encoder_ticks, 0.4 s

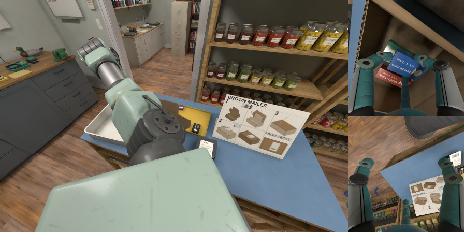R joints 109 18 -84 96 -114 124 128, 452 -31 424, 0 0 -100, 0 100 0, 142, tips 0 -82 147, 71 41 147, -71 41 147. L joints 60 117 -133 123 -141 30 135, 13 525 50, 1 0 -100, -43 90 -1, 61, tips 0 30 149, 34 -21 147, -38 -25 150. Torso joints 483. Base. Head 75 47. Camera 45 81 699, 18 66 -73, 96 -27 0
3285,2248,1093,3137,754,3454,3503,142,0,-82,147,71,41,147,-71,41,147,2725,3378,539,3447,444,2393,3589,61,0,30,149,34,-21,147,-38,-25,150,483,0,0,2048,2896,2583

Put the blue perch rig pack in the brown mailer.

3285,2249,1094,3138,754,3454,3504,142,0,-82,147,71,41,147,-71,41,147,2766,3362,496,3430,418,2398,3610,46,0,25,147,34,-20,147,-32,-19,149,483,0,0,2048,2896,2583
